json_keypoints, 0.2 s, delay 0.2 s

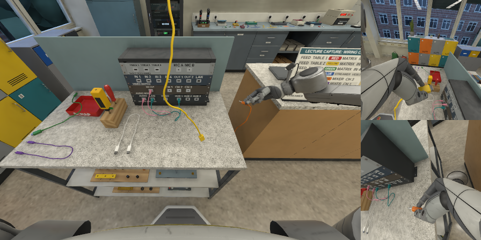R 597 -326 1027, -30 85 -43, 81 -1 -59, 2, tips 16 35 134, 19 58 136, 7 48 68, -11 47 60. L 503 37 1432, 58 21 -78, 33 -94 0, 7, tips 15 -31 134, 18 -60 135, 7 -48 68, -11 -47 60. Base. Head 0 48. Camera 133 -3 1410, 67 0 -74, 0 -100 0
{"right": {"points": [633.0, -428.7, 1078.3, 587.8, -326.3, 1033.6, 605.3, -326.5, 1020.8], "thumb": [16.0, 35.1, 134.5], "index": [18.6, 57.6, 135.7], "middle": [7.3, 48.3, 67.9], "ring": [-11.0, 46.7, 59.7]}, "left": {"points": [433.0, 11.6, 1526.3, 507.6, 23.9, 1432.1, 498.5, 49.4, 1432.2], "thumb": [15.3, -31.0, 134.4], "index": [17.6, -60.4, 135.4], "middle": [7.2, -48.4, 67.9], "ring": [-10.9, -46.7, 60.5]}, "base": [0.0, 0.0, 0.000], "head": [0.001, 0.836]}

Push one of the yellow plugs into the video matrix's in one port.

{"right": {"points": [633.5, -429.3, 1077.9, 589.0, -327.0, 1032.6, 605.2, -327.1, 1020.8], "thumb": [23.0, 51.1, 129.5], "index": [20.7, 41.2, 129.5], "middle": [7.2, 48.3, 68.0], "ring": [-11.0, 47.4, 59.7]}, "left": {"points": [453.0, 9.7, 1434.4, 525.7, 25.2, 1339.7, 519.1, 44.1, 1339.8], "thumb": [22.3, -64.6, 121.4], "index": [23.8, -29.1, 118.8], "middle": [7.1, -48.4, 68.0], "ring": [-10.9, -46.9, 60.3]}, "base": [0.0, -0.2, 0.000], "head": [0.001, 0.833]}
